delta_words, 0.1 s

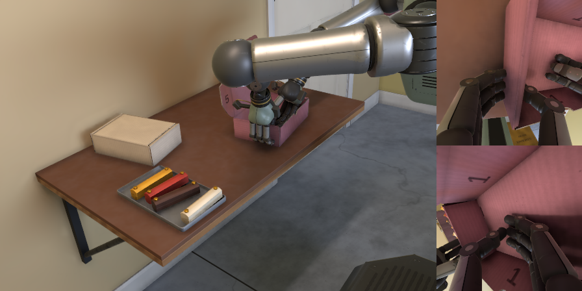R 139 677 1324, -51 76 -40, 59 65 49, 0, tips 0 -13 142, 23 1 146, 0 2 144, -23 0 145. L 100 664 1211, 12 95 29, 51 -31 80, 18, tips 0 23 143, 23 -13 145, 0 -13 145, -23 -13 145. Base. Camera 695, -4 49 87, 100 8 0

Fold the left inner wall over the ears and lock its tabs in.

R up 3 near 6 tipnear 1 open 7t500500500i500501500m500512504r500502501 L left 1 down 6 near 1 tipaway 0 close 15t500476490i500511496m500509497r500511496 B500500500
